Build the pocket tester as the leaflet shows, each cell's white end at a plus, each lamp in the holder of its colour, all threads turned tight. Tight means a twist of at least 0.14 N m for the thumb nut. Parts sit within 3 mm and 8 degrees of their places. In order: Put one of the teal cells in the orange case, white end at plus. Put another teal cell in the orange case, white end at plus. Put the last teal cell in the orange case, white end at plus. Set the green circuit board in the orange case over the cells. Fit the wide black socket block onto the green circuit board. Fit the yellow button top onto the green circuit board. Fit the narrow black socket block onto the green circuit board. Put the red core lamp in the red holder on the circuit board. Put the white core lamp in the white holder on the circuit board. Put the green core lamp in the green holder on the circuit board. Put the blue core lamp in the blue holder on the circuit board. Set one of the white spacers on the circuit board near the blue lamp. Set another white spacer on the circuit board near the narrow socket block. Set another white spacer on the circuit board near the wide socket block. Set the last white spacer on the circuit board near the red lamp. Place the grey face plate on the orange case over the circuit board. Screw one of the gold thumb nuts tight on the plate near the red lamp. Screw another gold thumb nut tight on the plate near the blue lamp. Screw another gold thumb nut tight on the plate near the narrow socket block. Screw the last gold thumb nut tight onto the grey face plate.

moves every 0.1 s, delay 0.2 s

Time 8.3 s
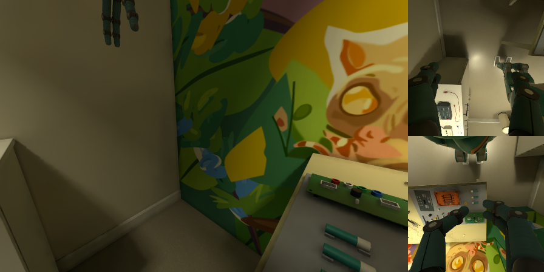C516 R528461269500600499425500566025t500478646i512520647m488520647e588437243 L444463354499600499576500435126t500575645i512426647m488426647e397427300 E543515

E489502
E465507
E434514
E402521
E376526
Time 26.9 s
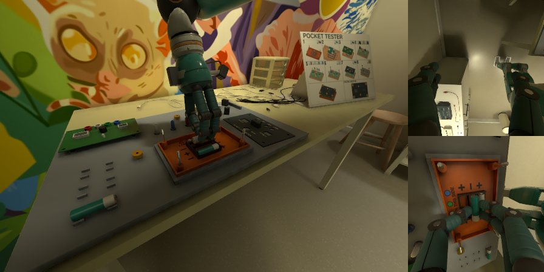C531 R497535320519594470548465419010t500485645i512512647m488512647e557456338 L357452218500600499586500551126t500575645i512426647m488426647e393416157 E469531

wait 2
R500501498500500501500
R500502497499499502500
R500503498
R499504500
R499505500
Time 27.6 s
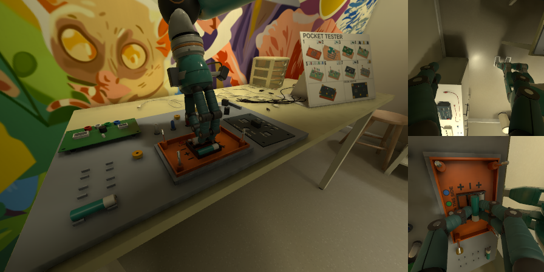C531 R497536319517594470549465420010t500485645i512512647m488512647e557456338 L357452218500600499586500551126t500575645i512426647m488426647e393416157 E469531

R500504500
hold
R500501500
hold
hold
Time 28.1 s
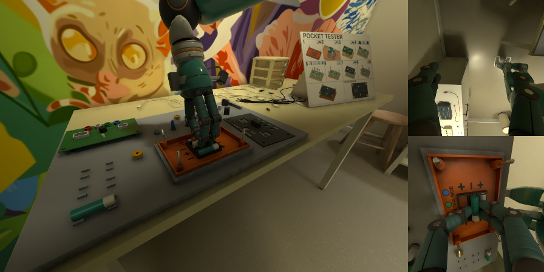C531 R497538319517594469549465420010t500485645i512512647m488512647e557457338 L357452218500600499586500551126t500575645i512426647m488426647e393416157 E469531

hold
Rt500503499i500498499m500497499
Rt500499500i500499500m500499500
Rt500498500i500502500m500502500
Rt500497500i500503500m500503500
Rt500496500i500505500m500504500
Rt500497500
Rt500499500m500504500
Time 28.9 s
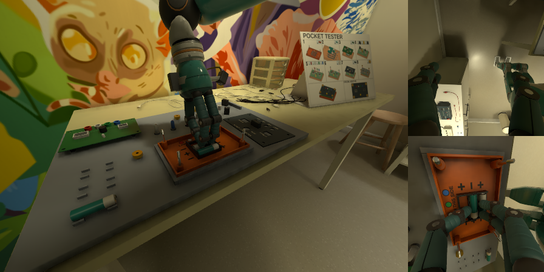C531 R497538319517594470549465420014t500482646i512514647m488514647e557457338 L357452218500600499586500551126t500575645i512426647m488426647e393416157 E469531

hold
R500498500
R500495500
R500489499
R499482498
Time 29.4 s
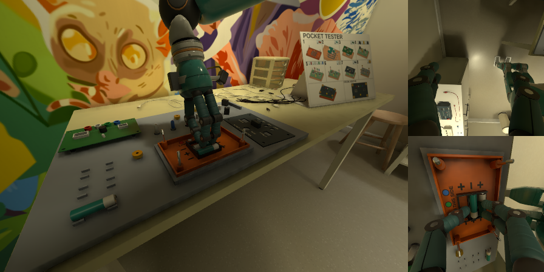C531 R497537319517594470549465420020t500481646i512518647m488518647e557457338 L357452218500600499586500551126t500575645i512426647m488426647e393416157 E469531

R492478492502500501500t500498500i500503500m500502500
R482479482505500502500
R471485471507500504500
R463492463509500505500e463492500
R459500459509500506500
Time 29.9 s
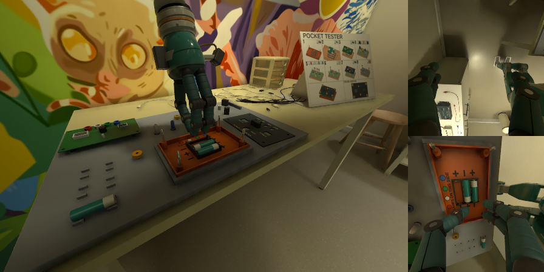C531 R489527311514596476550472418024t500479646i512520647m488520647e552452338 L357452218500600499586500551126t500575645i512426647m488426647e393416157 E469531

R459506459509501506500
R461510460509501506500
R463514462509500506500
R469515469507500505500
R479514479505501503500
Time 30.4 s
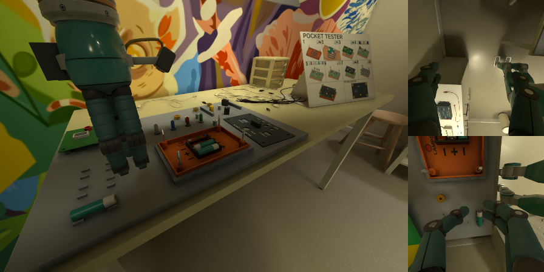C531 R469530292505600492551491415024t500479646i512521647m488520647e530452336 L357453218500600499586500551126t500575645i512426647m488426647e393416157 E469531

R488512488503501502500
R495509495e491502496
R498506499500500501500
R499502500
hold
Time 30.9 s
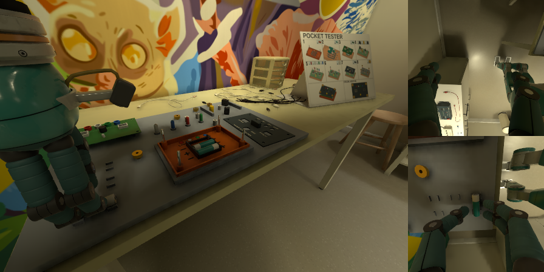C531 R460536284500600499551499414024t500479646i512521647m488520647e514456331 L357452218500600499586500551126t500575645i512426647m488426647e393416157 E469531

hold
R500502500
R500504500501499499500
R500507500
R500509500500500500500
R500509500
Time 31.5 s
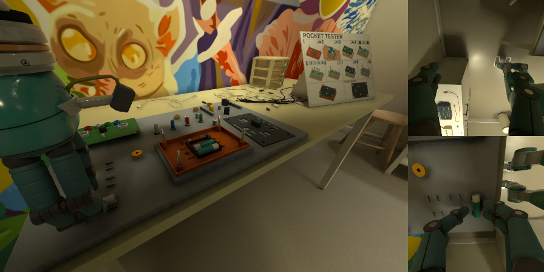C531 R460538284501600500552500414024t500479646i512521647m488520647e513457331 L357452218500600499586500551126t500575645i512426647m488426647e393416157 E469531

R500507500
R500504500
R500502500t500504500i500495500m500495500
Rt500505500m500495500
Rt500505500i500495500m500495500
